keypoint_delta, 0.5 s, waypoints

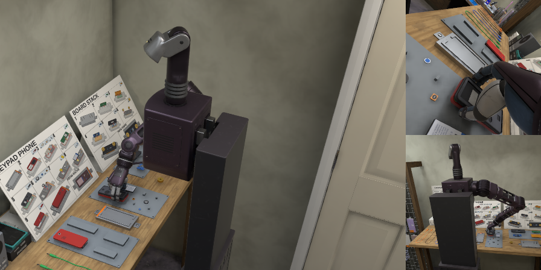R -221 1197 1422, -2 100 -1, -37 -1 -93, 44, tips 12 10 104, 20 67 105, 5 67 106, -9 36 47, -18 36 43. Base. Camera 2077, 5 53 85, 100 -9 0

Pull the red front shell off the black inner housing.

R509482464491501485502501514t503532492i498483497m500483496r500500499l500500500
